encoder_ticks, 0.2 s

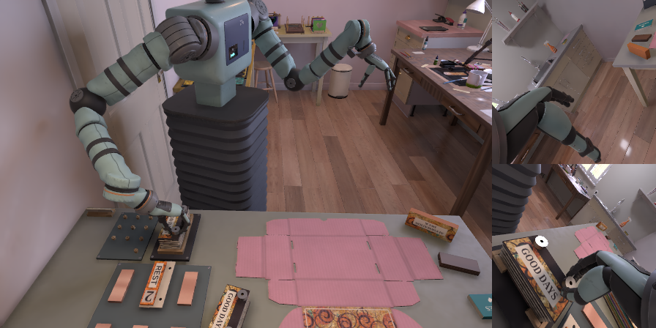R joints -50 42 27 99 116 -66 -63, 98 -515 898, 0 0 -100, 84 54 0, 17, tips 13 25 104, 20 54 105, 6 54 105. L joints 37 -1 6 104 41 -128 49, 524 184 1116, 0 0 -100, -100 0 0, 81, tips 13 10 103, 18 -89 104, 3 -90 105. Torso joints 401. Base. Camera 527 -976 1519, -34 75 -57, 92 40 -3
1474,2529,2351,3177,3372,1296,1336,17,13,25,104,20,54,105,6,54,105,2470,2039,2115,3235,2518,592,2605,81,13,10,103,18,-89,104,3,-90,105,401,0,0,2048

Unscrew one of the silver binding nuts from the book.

1533,2612,2309,3102,3487,1106,1173,1,13,33,102,19,49,104,5,50,103,2470,2039,2116,3235,2518,592,2605,81,13,10,103,18,-89,104,3,-90,105,401,0,0,2048
